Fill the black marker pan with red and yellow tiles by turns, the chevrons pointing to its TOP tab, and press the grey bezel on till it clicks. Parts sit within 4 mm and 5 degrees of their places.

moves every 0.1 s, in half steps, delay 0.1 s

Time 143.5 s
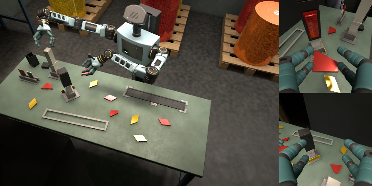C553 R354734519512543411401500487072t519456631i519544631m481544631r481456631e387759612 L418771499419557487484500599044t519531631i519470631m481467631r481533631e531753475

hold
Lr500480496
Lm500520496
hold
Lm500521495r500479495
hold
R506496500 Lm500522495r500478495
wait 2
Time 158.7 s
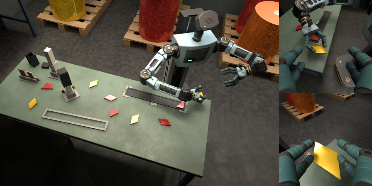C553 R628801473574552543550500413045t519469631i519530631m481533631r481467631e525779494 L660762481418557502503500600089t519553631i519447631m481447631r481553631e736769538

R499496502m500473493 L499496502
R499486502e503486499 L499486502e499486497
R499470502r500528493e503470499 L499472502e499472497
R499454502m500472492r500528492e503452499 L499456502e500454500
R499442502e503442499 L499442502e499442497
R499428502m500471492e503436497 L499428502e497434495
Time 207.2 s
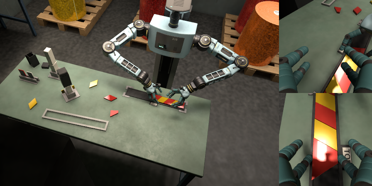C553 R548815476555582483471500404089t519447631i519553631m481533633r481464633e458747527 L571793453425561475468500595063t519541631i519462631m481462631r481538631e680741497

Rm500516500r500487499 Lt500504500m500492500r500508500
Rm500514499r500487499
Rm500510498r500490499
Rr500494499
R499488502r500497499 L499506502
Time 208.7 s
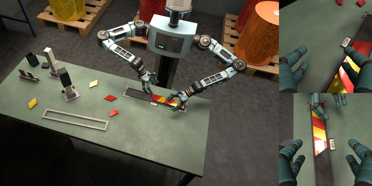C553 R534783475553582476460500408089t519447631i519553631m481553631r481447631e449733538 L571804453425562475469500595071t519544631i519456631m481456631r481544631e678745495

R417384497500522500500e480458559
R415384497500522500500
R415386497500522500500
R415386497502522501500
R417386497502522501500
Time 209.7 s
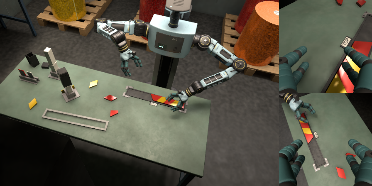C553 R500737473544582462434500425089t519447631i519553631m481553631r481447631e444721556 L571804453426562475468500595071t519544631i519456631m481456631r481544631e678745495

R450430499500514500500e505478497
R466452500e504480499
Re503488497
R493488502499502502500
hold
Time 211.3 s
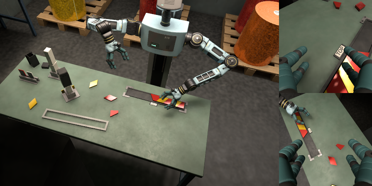C553 R477725474542582461432500427089t519447631i519553631m481553631r481447631e426717557 L556804457426562472465500594071t519544631i519456631m481456631r481544631e662745504

B502443515
B503438516
B504434517
B504431519
B504429520
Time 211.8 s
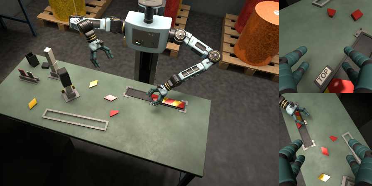C553 R453725476544582463435500424089t519447631i519553631m481553631r481447631e402717556 L534804464428562469460500592071t519544631i519456631m481456631r481544631e640745514

B503427520
B503426520
B504426519
B504427519
B504429519
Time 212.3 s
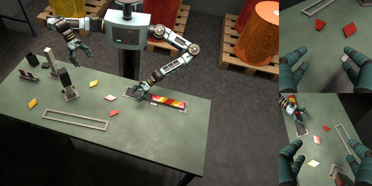C553 R423725476546582466441500419089t519447631i519553631m481553631r481447631e366717553 L504804470431562463454500589071t519544631i519456631m481456631r481544631e607745528

B503432519
B503435517
B503439516
B503444515
B502450514
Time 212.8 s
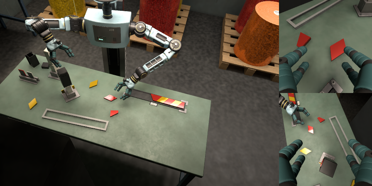C553 R395725475549582469446500416089t519447631i519553631m481553631r481447631e333717547 L477804473433562459448500585071t519544631i519456631m481456631r481544631e575745538

B502456512
B501462510
B501469508
B501476506
B501484504
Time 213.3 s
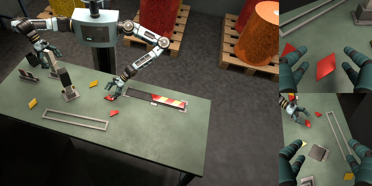C553 R379725473550582471450500414089t519447631i519553631m481553631r481447631e313717542 L461804475435562457445500583071t519544631i519456631m481456631r481544631e555745543

B500492503
hold
hold
hold
hold
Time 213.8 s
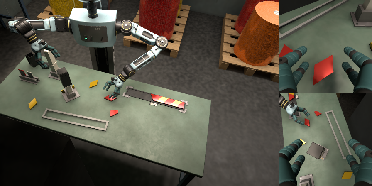C553 R378725472550582471450500413089t519447631i519553631m481553631r481447631e309717541 L459804475435562456444500583071t519544631i519456631m481456631r481544631e551745545

hold
hold
hold
R499502502
R490514499
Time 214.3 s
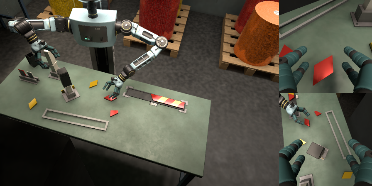C553 R378725472550582471450500413089t519447631i519553631m481553631r481447631e309717541 L459804475435562456444500583071t519544631i519456631m481456631r481544631e551745544

R478532495500502500500
R463554493500504500500
R449574488500506500500
R438590485500506500500
R432602483500506500500
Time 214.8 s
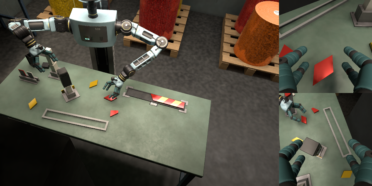C553 R371734471549582470449500414089t519447631i519553631m481553631r481447631e307720545 L459804475435562456444500583071t519544631i519456631m481456631r481544631e551745544

R429608480500508500500
R427610479499508502500
R426610481499508502500
R426610481499508502500
R426610481499508502500
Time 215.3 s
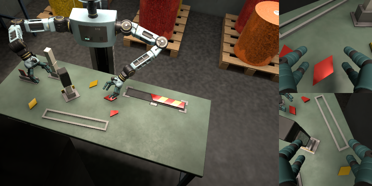C553 R357756466548582468445500417089t519447631i519553631m481553631r481447631e303727553 L459804475435562456444500583071t519544631i519456631m481456631r481544631e551745544

R426612481499510502500
R426612481499512502500
R426612481500516500500
R427610479500520500500
R427608479499526502500
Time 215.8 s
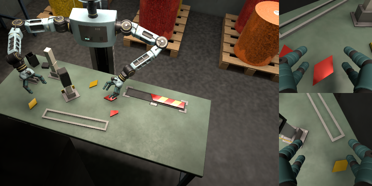C553 R342779462546582465438501421089t519447631i519553631m481553631r481447631e302731556 L459804475435562456444500583071t519544631i519456631m481456631r481544631e551745544

R429606480499534502500
R433600481499540502500
R444582485497540501500
R455564488497538501500
R471542493497532501500
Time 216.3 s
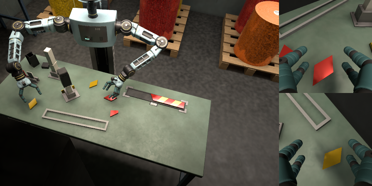C553 R328800457536582455422500438090t519447631i519553631m481553631r481447631e303734556 L459804475435562456444500583071t519544631i519456631m481456631r481544631e551745544

R480528496500524500500
R490514497500516500500
hold
R500500500
hold
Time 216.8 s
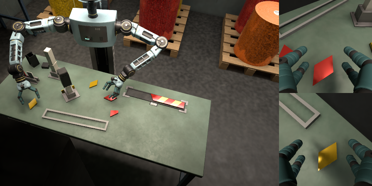C553 R324805456529582451414500449090t519447631i519553631m481553631r481447631e303735556 L459804475435562456444500583071t519544631i519456631m481456631r481544631e551745544

hold
Rt500504500i500495500m500495500r500505500
hold
Rt500504500m500495500
Rt500504500i500495500m500495500r500505500
Rt500504500i500495500m500495500r500505500
Rt500504500
Rt500503500i500495500m500494500r500505500
Rt500510499i500484499m500483499r500516499
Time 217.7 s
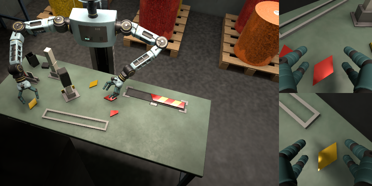C553 R324805456529582451414500449075t519454631i519545631m481545631r481455631e303735556 L459804475435562456444500583071t519544631i519456631m481456631r481544631e551745544

R500504500t500504500i500494500m500493500r500506500 L500508500
R498514499t500499500i500503500m500503500r500497500e500496487 L501524498
R497528497r500492500 L501540496
R493540496499500502500 L501554496499498502500
R495544496 L501554498
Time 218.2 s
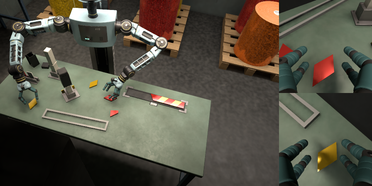C553 R324807456529582451414500449068t519457631i519541631m481540631r481459631e303735555 L459807474435562456444500583071t519544631i519456631m481456631r481544631e550747544

R496544499 L500546500
R498538499 L502532501
R499530502
R501520503 L501506503
hold
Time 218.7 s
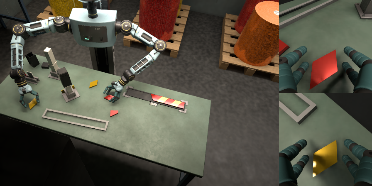C553 R323815455529582451414500449072t519456631i519544631m481543631r481456631e304737551 L459816474435561456444500583071t519544631i519456631m481456631r481544631e549751542

hold
hold
R501500503
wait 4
L502498501
hold
hold
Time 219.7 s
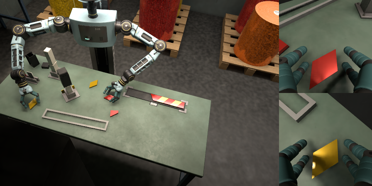C553 R323817455529582450414499449072t519456631i519544631m481543631r481456631e304737551 L459816474435561456444500583071t519544631i519456631m481456631r481544631e549751542

hold
Rt500506500i500494500m500494500r500506500 L501500503t500495500i500506500m500505500r500494500
Rt500512500i500488500m500488500r500512500 Lt500489500i500512500m500511500r500488500
Rm500488500r500512500 Lt500489500m500511500
Rt500502500i500496500m500496500r500504500 Lt500499500i500501500m500501500r500498500
Rt500509499i500486498m500485498r500515498 Lt500493499i500511499m500511499r500489499
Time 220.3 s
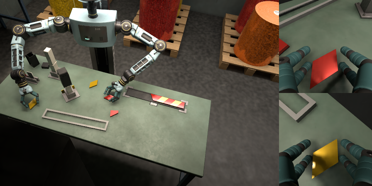C553 R323817455529582450414499449054t519465631i519536631m481535631r481465631e304737551 L459816474435561455444500583055t519535631i519464631m481464631r481535631e549751542

Rt500516496i500475493m500474493r500526493 Lt500486497i500522495m500522495r500478495
Rt500522494i500467489m500466489r500534489 Lt500477494i500534490m500534490r500466490
Rt500497501i500505501m500498500r500503500 Lt500483495i500526491r500469490
Rm500498500 Lt500509502i500487503m500503500r500498500
Rm500497500r500503500
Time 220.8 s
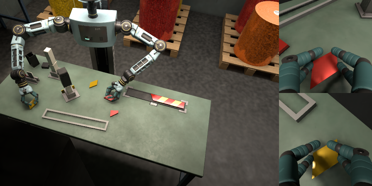C553 R323817455529582450414499449011t519483628i519510625m481533631r481467631e304737551 L459816474435561456444500583007t519515627i519492625m481467631r481532631e549751542

Rm500495500r500505500 Lm500504500r500497500
Lm500506500
R500496500m500494500r500506500 L502496501
R500478500m500493499r500507499 L501486503m500507499r500494499
R500456500501500498500 L499472502m500507499r500493499
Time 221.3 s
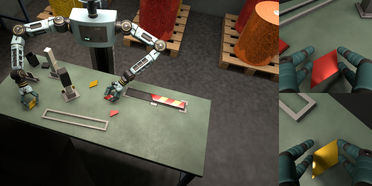C553 R323817455529582450414499449044t519470631i519530631m481534632r481466631e304737551 L459816474435561456444500583044t519531631i519470631m481466632r481534631e549751542

R501426503501498498500m500492499r500508499 L499456502m500508499
R501400503501494498500m500491499r500509499 L499446502r500492499
R503380503500486500500 L501448503m500509498r500491499
R504368501500476500500m500490499r500510499 L501456503
R507362504500468500500m500490498 L499472502m500510498r500490499
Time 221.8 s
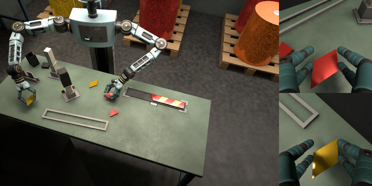C553 R323802455531582451415500447044t519470631i519530631m481534632r481467631e303734555 L459808474435562455443500582045t519531631i519470631m481467632r481534631e550747544

R515360507500464500500m500489498r500511498
R531362514500462500500 Lr500489498
R550368522500460500500m500488498r500512498 Lm500511498r500488498
R568378531500460500500
R581386537501460498500r500513498 Lm500512498r500487498
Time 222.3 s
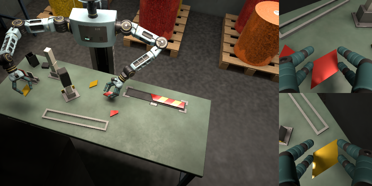C553 R327775457541582460430500429044t519470631i519530631m481533631r481467631e302731556 L459805474435561456443500582045t519531631i519470631m481467631r481534631e551746544

R592394541503460499500m500487498
R597400545503462499500 Lr500486498
R603406546500462500500m500486497r500514497e508478473 Lm500513498
R605410547500462500500e509476471 Lr500485497
R607410548501462498500m500485497r500515497e513470466 Lm500514498
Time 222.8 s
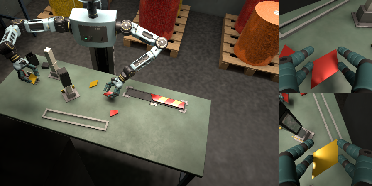C553 R345754465550582472451500413044t519470631i519530631m481533631r481467631e303728553 L459805474435561456444500583045t519531631i519470631m481467631r481533631e551746544

R607412548501464498500 Lr500484497
R606410550501464498500m500484497r500516497 Lm500515498r500484497
R604412549501464498500 Lm500516497r500484497
R597416547501466498500m500483497r500517497 Lr500483497
R588426542501468498500 Lm500517497
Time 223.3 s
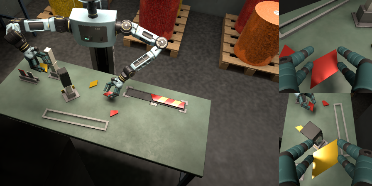C553 R366736474555582485474500404044t519470631i519530631m481533631r481467631e306722546 L459805474435561456443500583045t519531631i519470631m481467631r481533631e551746544

R571440535500474500500r500518496
R553454525500482500500m500482496 Lr500482496
R533472516 Lm500518496
R516486509501494498500m500481496r500519496 Lm500519496r500481496
hold
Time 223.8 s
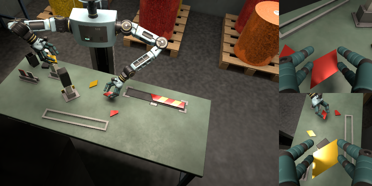C553 R380725481557582494490500400044t519470631i519530631m481533631r481467631e310717538 L459805474435561456443500583045t519531631i519470631m481467631r481533631e551746544

Rm500480496r500520496 Lm500520496
Lr500480496
Rr500520495
Rm500479495r500521495 Lm500521495 B501501500
Lr500479495 B503502500
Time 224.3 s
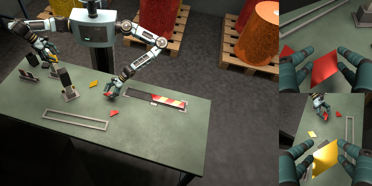C553 R380724481557582495491500400044t519470631i519530631m481533631r481467631e311717538 L459805474435561455443500583045t519531631i519470631m481467631r481533631e551746544

Rm500478495r500522495 Lm500522495 B504503500
B505504500
Lm500523495r500478495
Rm500477495r500523495 Lm500523494 B501503499
Rr500523494 B500508498
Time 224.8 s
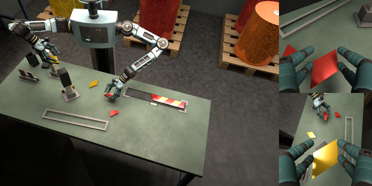C553 R382725479557582495491500400044t519470631i519530631m481533631r481467631e312717536 L461805471435561456444500583045t519531631i519470631m481467631r481533631e552746542

Rm500476494 Lm500524494r500477494 B499516495
Rr500524494 B499525492
L506500500500500500500r500476494 B499533490
Rm500475494 L506500502m500525493 B499540488
Rr500525494 B499547486
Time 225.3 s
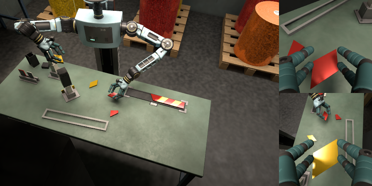C553 R391724480557582494489500401044t519470631i519530631m481533631r481467631e321717539 L469805471434562457446500584045t519531631i519470631m481467631r481533631e561746540

Lr500475494 B499553483
Rm500474493r500526493 Lm500526493 B499559481
B499564480
Rm500473493 Lr500474493 B499568479
Rr500527493 Lm500527493 B499570478
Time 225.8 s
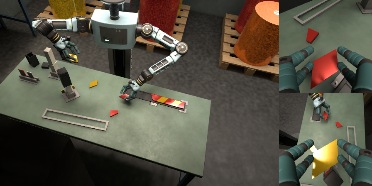C553 R414724483557582490482500402044t519470631i519530631m481533631r481467631e346717545 L491805468431562461451500587045t519531631i519470631m481467631r481533631e586746532

Lm500527492 B499572478
Rm500472492 Lr500473493 B499573477
Rr500528492 Lm500528492 B498573477
Lr500472492 B498572477
B499571478
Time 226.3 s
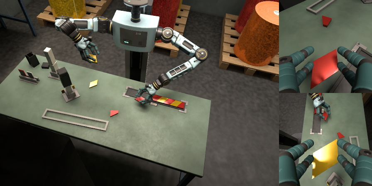C553 R443724483556582485474500403044t519470631i519530631m481533631r481467631e381717552 L520805463428562467459500591045t519531631i519470631m481468631r481533631e619746518

Rm500471492r500529492 Lm500529492 B499568479
Lr500471492 B499564481
Lm500529491 B499559482
Rm500470491r500530491 Lm500530491 B499553483
Lr500470491 B499547485
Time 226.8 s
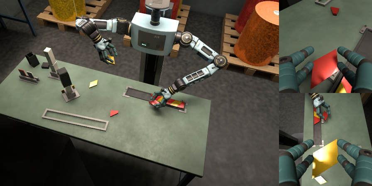C553 R470724482554582481467500405044t519470631i519530631m481532631r481467631e413717554 L544805456426562473465500594045t519531631i519470631m481468631r481533631e648746503

B499540488
Rm500469491r500531491 Lm500531491 B499533490
Lr500469491 B499525492
Rm500469490 Lm500531490 B499517495
Rm500468490r500531490 Lr500469490 B500508497
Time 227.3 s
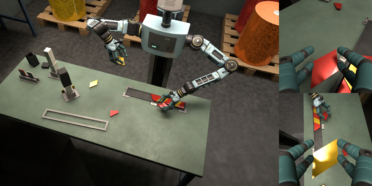C553 R484724480553582479464500407044t519470631i519530631m481532631r481468631e432717555 L557805451425562476469500595045t519531631i519470631m481468631r481533631e664746494

Rr500532490 Lm500532490r500468490
hold
hold
Rm500467489r500533489
Lm500533489r500467489
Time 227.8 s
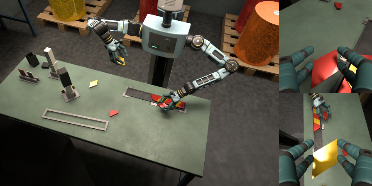C553 R484725480554582479463500407044t519470631i519530631m481532631r481468631e433717555 L557805451425562476469500595045t519531631i519470631m481468631r481533631e665746493

hold
Rm500466489r500534489 Lr500466489
Lm500534489
hold
R501498503m500465488 Lr500466488
Rr500535488 Lm500534488r500465488
Lm500535488
R501500503
R508512502 Lr500464488
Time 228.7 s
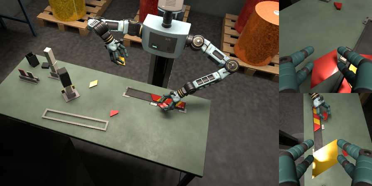C553 R484724480554582479463500407044t519470631i519530631m481532631r481468631e433717555 L557805451425562476469500595045t519531631i519470631m481468631r481532631e665746493

R518528501m500464487r500536487 Lr500464487
R533552502500498500500 Lm500536487
R547576502
R560596502500496500500m500463487r500537487 Lr500463487
R567608500500496500500
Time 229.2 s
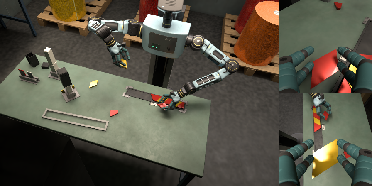C553 R488731480554582480464500407044t519470631i519530631m481532631r481468631e433719556 L557805451425562476469500595045t519531631i519470631m481468631r481532631e665746493

R571614501500496500500m500463486 Lm500537487r500463486
R573618502498496499500r500537486e500526485
R575620502498496499500m500462486r500538486e502524480 Lm500537486r500462486
R575620502498496499500e504524472
R575620502500496500500e507528463 Lm500538486
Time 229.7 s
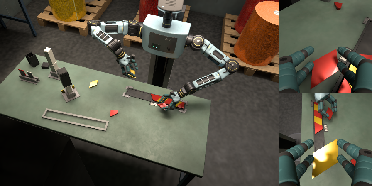C553 R502755480554582481466500406044t519470631i519530631m481532631r481468631e433724553 L557805451425562476469500595045t519531631i519470631m481468631r481532631e665746493

R573620502500496500500m500462485e512528455 Lr500461485
R573620502500496500500m500461485r500539485
R573620502498496499500
R575620502498496499500 Lm500539485
R575618502498496499500
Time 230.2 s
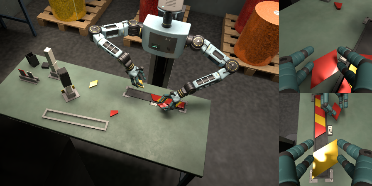C553 R517779479554582483469500405044t519470631i519530631m481532631r481468631e435730544 L558805451425562476469500595045t519531631i519470631m481468631r481532631e666746493

R570612503498496499500r500540485
R565604501498496499500 Lr500460485
R554586502 Lm500540485
R541568502m500460484r500540484
R527544502 Lr500460484
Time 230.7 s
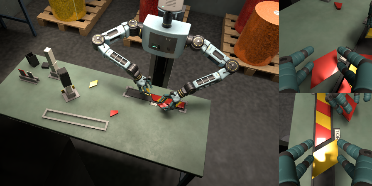C553 R531801479555582484472500404044t519470631i519530631m481532631r481468631e441739533 L558805451425562476469500595045t519531631i519470631m481468631r481532631e666746493

R512522502500500500500 Lm500540484
R504508501
hold
hold
hold
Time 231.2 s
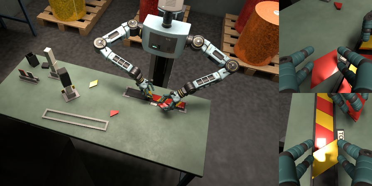C553 R534807479555582485473500404044t519470631i519530631m481532631r481468631e443742530 L558805451425562476469500595045t519531631i519470631m481468631r481532631e666746493

R500512506e501496498
R500524508498502499500e499504502
R499534510
R500534506
R501528504
R506520502
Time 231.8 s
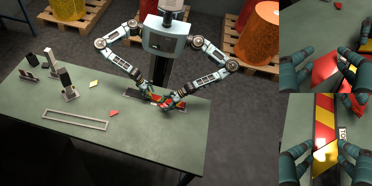C553 R534812480555582484472500404044t519470631i519530631m481532631r481468631e444744530 L558805451425562476469500595045t519531631i519470631m481468631r481532631e665746493

R506514500
R504512501
hold
R499504502
hold
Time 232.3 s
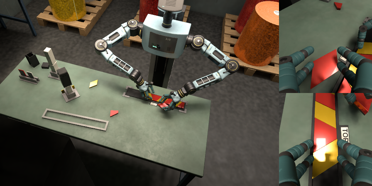C553 R535815480555582484472500404044t519470631i519530631m481532631r481468631e445745529 L558805451425562476469500595045t519531631i519470631m481468631r481532631e665746493

hold
Rt500488500i500512500m500470491r500530491
Rt500477499i500523500m500481497r500518497
Rt500479500m500485499r500515499
Rm500489500r500511500
Rt500496500m500492501r500507501
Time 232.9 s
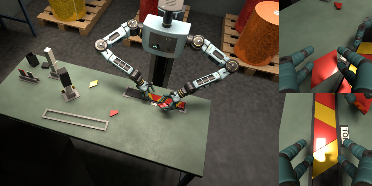C553 R535815480555582484472500404079t519451631i519547632m481533632r481467632e445745529 L558805451425562476469500595045t519531631i519470631m481468631r481532631e665746493

Rm500495501r500503501
Rm500499500r500499501
Rm500502500r500495501
Rm500506500r500491501
Rm500509499r500487500
Rm500513499r500484499
